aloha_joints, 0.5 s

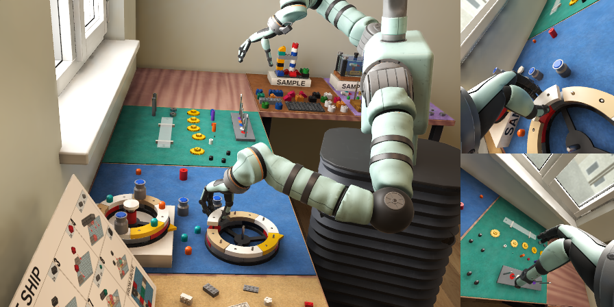R joints 110 66 -75 130 -138 103 -121, 447 -108 1056, 0 0 -100, 100 0 0, 81, tips 13 -10 103, 18 89 104, 3 90 105. L joints -8 55 13 117 81 -73 16, 401 413 805, 0 -1 -100, -96 28 0, 20, tips 13 -22 104, 18 -55 105, 3 -54 105. Torso joints 209. Base. Camera 162 1348 1428, 21 -88 -43, -96 -26 8
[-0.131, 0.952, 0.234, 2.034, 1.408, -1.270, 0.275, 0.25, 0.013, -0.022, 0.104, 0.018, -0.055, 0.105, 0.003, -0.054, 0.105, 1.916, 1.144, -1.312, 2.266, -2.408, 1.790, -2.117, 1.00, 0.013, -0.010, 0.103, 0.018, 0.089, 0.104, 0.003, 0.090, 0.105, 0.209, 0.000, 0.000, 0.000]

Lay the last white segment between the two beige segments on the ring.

[-0.132, 0.941, 0.226, 2.025, 1.395, -1.260, 0.263, 0.06, 0.014, -0.038, 0.100, 0.017, -0.045, 0.103, 0.003, -0.048, 0.103, 1.916, 1.144, -1.313, 2.266, -2.408, 1.790, -2.117, 1.00, 0.013, -0.010, 0.103, 0.018, 0.089, 0.104, 0.003, 0.090, 0.105, 0.209, 0.000, 0.000, 0.000]
